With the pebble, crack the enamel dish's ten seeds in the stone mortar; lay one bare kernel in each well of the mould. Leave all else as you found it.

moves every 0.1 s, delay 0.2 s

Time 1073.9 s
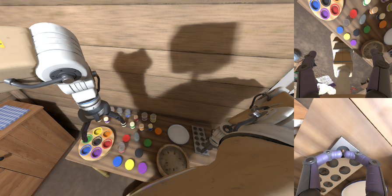C542 R604686315500600500410500457003t500489630i500509631e617560308 L461589301500600500585500553126t500575646i500426647e430508256 E468542

Ri500503500
hold
hold
hold
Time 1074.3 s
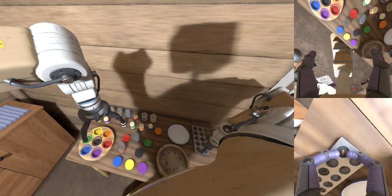C542 R604686315500600500410500457013t500485630i500514631e617560308 L461589301500600500585500553126t500575646i500426647e430508256 E468542

R499494498500499500500
R495482497500497500500
R486472496500494500500
R468470491500486500500
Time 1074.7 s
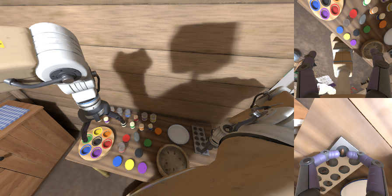C542 R604684315500600500410500456013t500485630i500515631e617560308 L461589301500600500585500553126t500575646i500426647e430508256 E468542

R451474486500478500500
R441481484500472500500
R437487483500469500500
R437492483500467500500e474531518
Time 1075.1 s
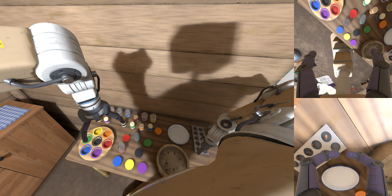C542 R591673312500600500421500439013t500485630i500515631e618554309 L460589301500600500585500553126t500575646i500426647e430508257 E468542

R437495483500466500500e463536522
R438497483500467500500
R440500483500470500500
R446501485500476499500
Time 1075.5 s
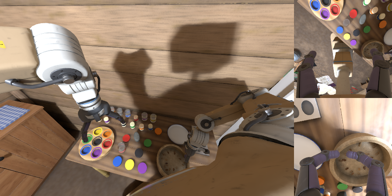C542 R563670305500600500460500409013t500485630i500515631e608567316 L461589301500600500585500553126t500575646i500426647e430508257 E468542

R455502487500483499500
R465503489500488499500
R477503492500493500500
R489500496500497500500
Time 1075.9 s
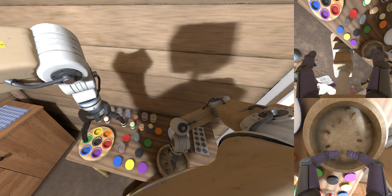C542 R538671298500600500498500400013t500485630i500515631e585582322 L461589301500600500585500553126t500575646i500426647e430508256 E468542

hold
R500499498
hold
hold
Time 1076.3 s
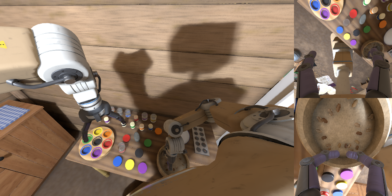C542 R534672297500600500503500400013t500485630i500515631e577585322 L461589301500600500585500553126t500575646i500426647e431508257 E468542

hold
hold
hold
hold
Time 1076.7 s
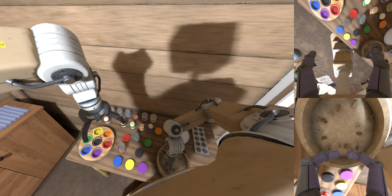C542 R534672297500600500503500400013t500485630i500515631e577585322 L461589301500600500585500553126t500575646i500426647e431508257 E468542

hold
hold
hold
hold
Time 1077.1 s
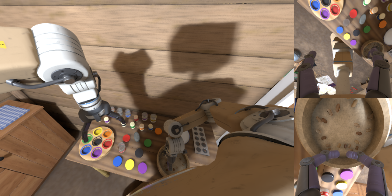C542 R534672297500600500503500400013t500485630i500515631e577585322 L461589301500600500585500553126t500575646i500426647e430508257 E468542

hold
hold
hold
hold
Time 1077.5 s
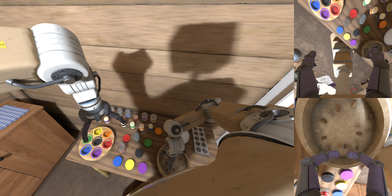C542 R534672297500600500503500400013t500485630i500515631e577585322 L461589301500600500585500553126t500575646i500426647e430508257 E468542

hold
hold
hold
hold
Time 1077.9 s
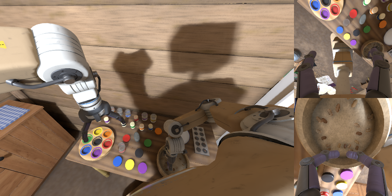C542 R534672297500600500503500400013t500485630i500515631e577585322 L461589301500600500585500553126t500575646i500426647e430508257 E468542

R507510496t500498500i500502500
R513522493
R511522495
R505515497
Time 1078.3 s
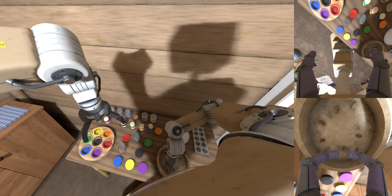C542 R536675296500600500502500400015t500484630i500515631e579585321 L461589301500600500585500553126t500575646i500426647e431508256 E468542

R497507498
R491502498
R489499498
R491498498
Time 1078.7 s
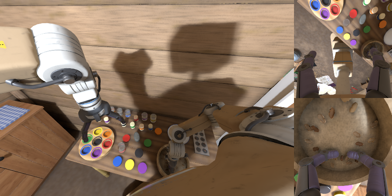C542 R537682295500600500503500400017t500483630i500516631e581588318 L461589301500600500585500553126t500575646i500426647e430508257 E468542

R495499499
R498499499
hold
Rt500506500i500495500
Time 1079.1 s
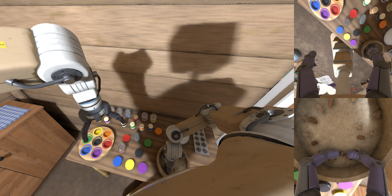C542 R534682295500600500503500400017t500483630i500516631e579589318 L461589301500600500585500553126t500575646i500426647e431508257 E468542

hold
Ri500495500
Rt500504500i500494500
Rt500503500i500494500
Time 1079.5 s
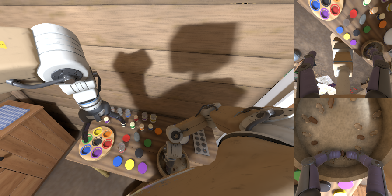C542 R534682295500600500503500400009t500488630i500513631e578589318 L461589301500600500585500553126t500575646i500426647e430508257 E468542

Rt500499499i500499499
Rt500502498i500495497
Rt500505497i500492495
R500498499t500506497i500490495
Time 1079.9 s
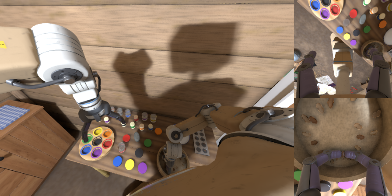C542 R534682295500600500503500400005t500488630i500510631e578589319 L461589301500600500585500553126t500575646i500426647e430508257 E468542

R500495499
R500490499
R500485499500499500500
R499482499
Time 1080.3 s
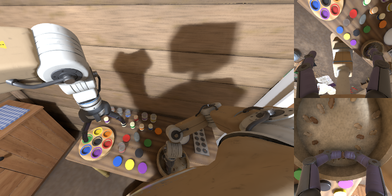C542 R534681295500600500503500400002t500490630i500509630e579589319 L461589301500600500585500553126t500575646i500426647e430508257 E468542

R500487499
hold
hold
hold
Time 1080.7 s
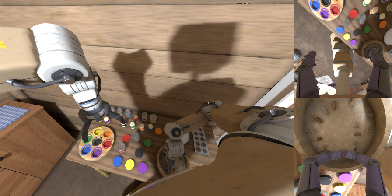C542 R534675295499600500503500400002t500490630i500509630e578587320 L461589301500600500585500553126t500575646i500426647e431508257 E468542

hold
hold
R512494503500504500500
R527489508500508500500e528482504
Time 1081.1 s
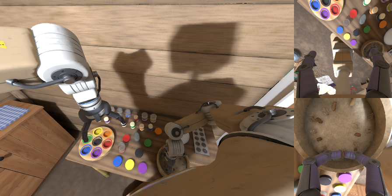C542 R534675295500600500503500400002t500490630i500509630e578587320 L461589301500600500585500553126t500575646i500426647e430508257 E468542

R542488513500514500500
R552490518500521500500
R557493520500525500500
R558496520500527500500
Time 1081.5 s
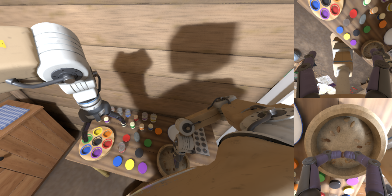C542 R548671300500600500487500401002t500490630i500509630e590580321 L461589301500600500585500553126t500575646i500426647e431508256 E468542

R559500521500529500500
R558505520501528500500
R555511519501526500500
R550516517500522501500
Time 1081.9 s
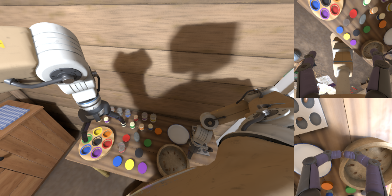C542 R573671310500600499448500415002t500490630i500509630e611563314 L461589301500600500585500553126t500575646i500426647e430508256 E468542

R537521512500515501500
R523523507501510500500
R511520503
R503514500
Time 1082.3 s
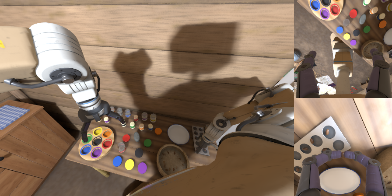C542 R591678316499600499427499432002t500490630i500509630e616558310 L461589301500600500585500553126t500575646i500426647e430508256 E468542

R500507498
R499501498
hold
hold
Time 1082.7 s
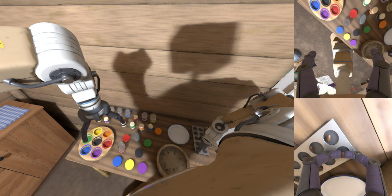C542 R594686317500600500424500435002t500490630i500509630e615563310 L461589301500600500585500553126t500575646i500426647e430508256 E468542

hold
hold
hold
hold
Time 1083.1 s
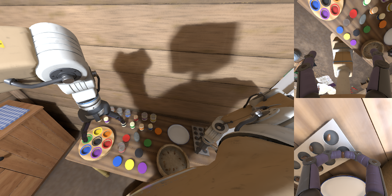C542 R594686317500600500424500435002t500490630i500509630e615563310 L461589301500600500585500553126t500575646i500426647e430508256 E468542

Rt500504498i500493496
Rt500502499i500497498
Rt500499500i500501500
Rt500497500i500503500
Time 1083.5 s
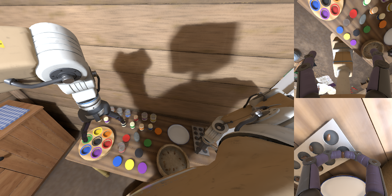C542 R594686317500600500424500435003t500490630i500509630e615563310 L461589301500600500585500553126t500575646i500426647e430508256 E468542

Rt500496500i500504500
hold
Ri500503500
hold
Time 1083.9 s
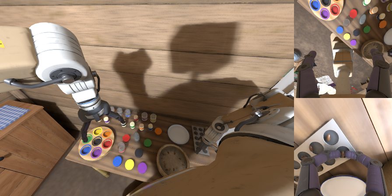C542 R594686317500600500424500435009t500486630i500512631e615563310 L461589301500600500585500553126t500575646i500426647e430508256 E468542

hold
hold
R500497499500501500500
R501489500500503500500
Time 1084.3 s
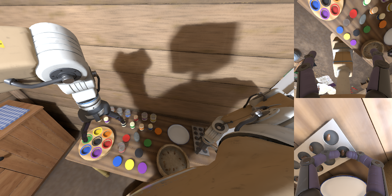C542 R594686317500600500424500435012t500485630i500514631e615563310 L461589301500600500585500553126t500575646i500426647e430508256 E468542

R502479501500506500500t500497500i500503500
R503471503500516500500t500485500i500515500
R505467506500527500500t500480505i500527512
R506468507500533500500t500477514i500525515
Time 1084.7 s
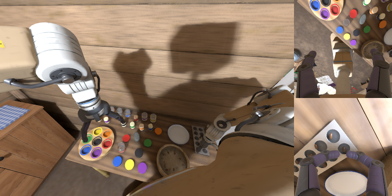C542 R595680318500600500419500442015t500484630i500515631e616559310 L461589301500600500585500553126t500575646i500426647e430508256 E468542

R507469507500535500500t500481515i500517512
R507471507500533500500i500510506
R508471508500531501500
R508475509500525501500
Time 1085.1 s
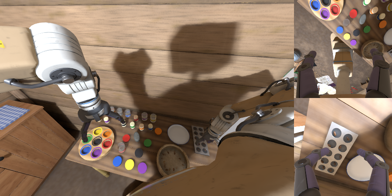C542 R597668321500600500402500481065t500460642i500541644e620548308 L461589301500600500585500553126t500575646i500426647e430508256 E468542

R507481508499518500500
R504488504499510500500
Rt500499500
R500498499
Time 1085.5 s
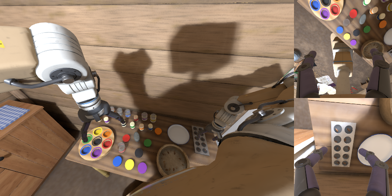C542 R601657326500600500402500520075t500455646i500546646e622539306 L461589301500600500585500553126t500575646i500426647e430508256 E468542

hold
hold
hold
hold
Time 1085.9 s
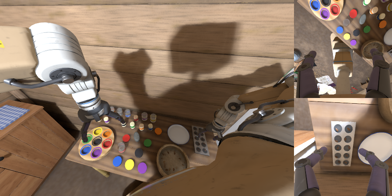C542 R601657326500600499402500521076t500454646i500546646e622539305 L461589301500600500585500553126t500575646i500426647e430508256 E468542

hold
hold
hold
hold
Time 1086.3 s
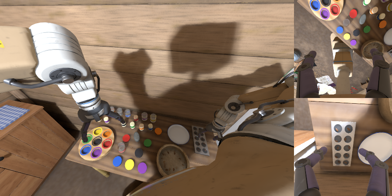C542 R601657326500600499402500521076t500454646i500546646e622539306 L461589301500600500585500553126t500575646i500426647e430508256 E468542

hold
hold
hold
hold
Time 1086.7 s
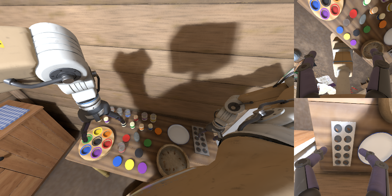C542 R601657326500600499402500521076t500454646i500546646e622539306 L461589301500600500585500553126t500575646i500426647e430508256 E468542

hold
hold
hold
hold
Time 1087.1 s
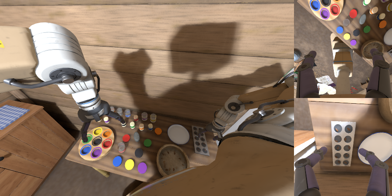C542 R601657326500600499402500521076t500454646i500546646e622539306 L461589301500600500585500553126t500575646i500426647e430508256 E468542

hold
hold
hold
hold
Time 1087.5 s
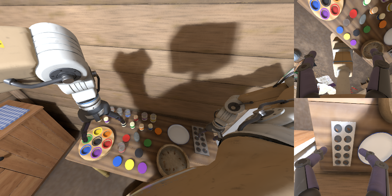C542 R601657326500600499402500521076t500454646i500546646e622539306 L461589301500600500585500553126t500575646i500426647e430508256 E468542

hold
hold
hold
hold
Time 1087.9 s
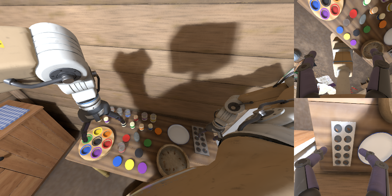C542 R601657326500600499402500521076t500454646i500546646e622539306 L461589301500600500585500553126t500575646i500426647e430508256 E468542

hold
hold
hold
hold
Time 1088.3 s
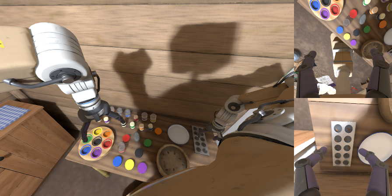C542 R601657326500600499402500521076t500454646i500546646e622539306 L461589301500600500585500553126t500575646i500426647e430508256 E468542

hold
hold
hold
hold
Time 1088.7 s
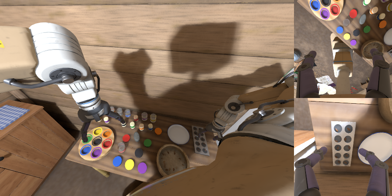C542 R601657326500600499402500521076t500454646i500546646e622539306 L461589301500600500585500553126t500575646i500426647e430508256 E468542

hold
hold
hold
hold
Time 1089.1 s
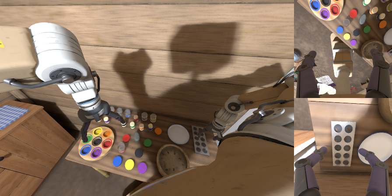C542 R601657326500600499402500521076t500454646i500546646e622539306 L461589301500600500585500553126t500575646i500426647e430508256 E468542

hold
hold
hold
hold
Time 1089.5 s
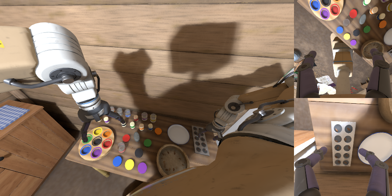C542 R601657326500600499402500521076t500454646i500546646e622539306 L461589301500600500585500553126t500575646i500426647e430508256 E468542

hold
hold
hold
hold
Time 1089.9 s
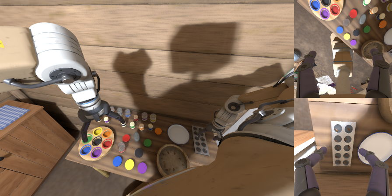C542 R601657326500600499402500521076t500454646i500546646e622539306 L461589301500600500585500553126t500575646i500426647e430508256 E468542

hold
hold
hold
hold
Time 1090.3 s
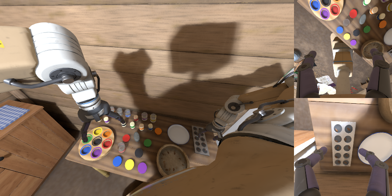C542 R601657326500600499402500521076t500454646i500546646e622539306 L461589301500600500585500553126t500575646i500426647e430508256 E468542

hold
hold
hold
hold
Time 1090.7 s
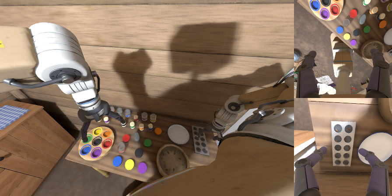C542 R601657326500600499402500521076t500454646i500546646e622539306 L461589301500600500585500553126t500575646i500426647e430508256 E468542

hold
hold
hold
hold
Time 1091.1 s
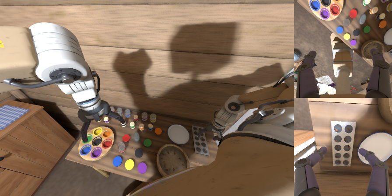C542 R601657326500600499402500521076t500454646i500546646e622539306 L461589301500600500585500553126t500575646i500426647e430508256 E468542

hold
hold
hold
hold
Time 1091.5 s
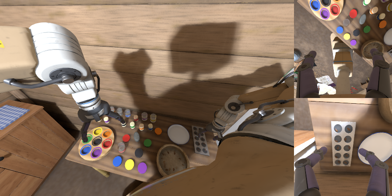C542 R601657326500600499402500521076t500454646i500546646e622539306 L461589301500600500585500553126t500575646i500426647e430508256 E468542

hold
hold
hold
hold
